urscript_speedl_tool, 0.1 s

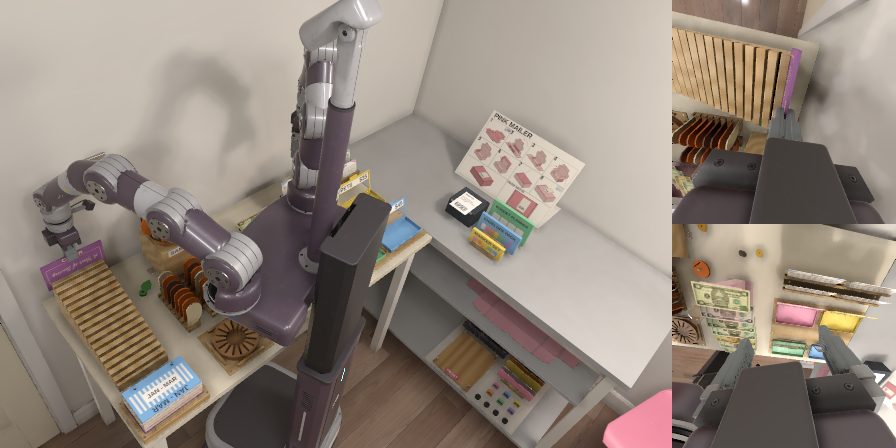R 37 1063 1368, 0 100 0, 44 1 90, 94. L -578 1219 978, 0 100 0, -70 0 72, 3. Base. Camera 1434, 9 71 70, 99 -13 0

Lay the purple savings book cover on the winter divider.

speedl(in_tool([0.004, -0.001, 0.000, 0.00, 0.00, 0.00]), a=5) # right
rq_move(0) # right
speedl(in_tool([-0.001, -0.010, -0.129, -0.08, 0.01, 0.00]), a=5) # left
rq_move(255) # left
set_base([0.000, 0.000, 0.00])
